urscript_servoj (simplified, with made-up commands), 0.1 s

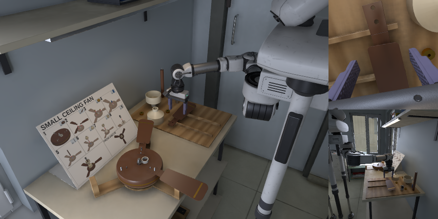R joints 75 93 -95 114 -89 84 -51, 670 -141 879, -1 0 -100, 100 0 -1, 79. Torso joints 644. Base. Camera 102 836 1624, 46 -69 -55, -84 -54 -2
servoj([1.3007, 1.6263, -1.6654, 1.9824, -1.5582, 1.4687, -0.8960])
rq_move(73)
set_torso([0.644])
set_base([0.000, 0.000, 0.0000])

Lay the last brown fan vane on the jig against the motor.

servoj([1.2990, 1.6501, -1.6704, 1.9827, -1.5391, 1.4557, -0.8930])
set_torso([0.635])
set_base([0.000, 0.000, -0.0001])
